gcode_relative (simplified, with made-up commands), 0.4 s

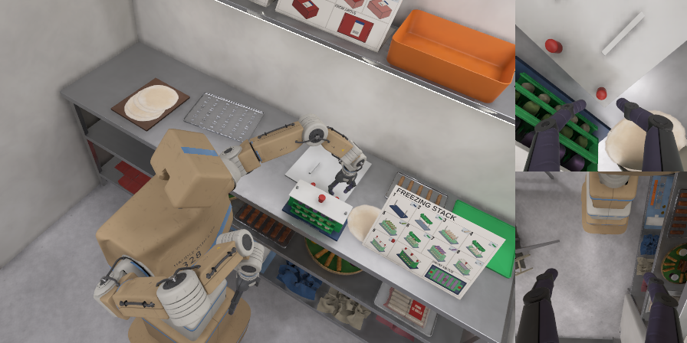R 284 -34 242, 0 0 -100, 0 100 0, 126, tips 0 -74 146, 0 74 147. L 362 633 75, -1 0 -100, 71 70 -1, 45, tips 0 31 146, 0 -31 147. Base. Camera 466 -457 1414, -27 57 -78, 85 52 9

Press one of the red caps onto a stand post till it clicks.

T2 G91 G1 X-0.6 Y-0.1 Z-3.0 A0.0 B0.0 C0.0 S45.6
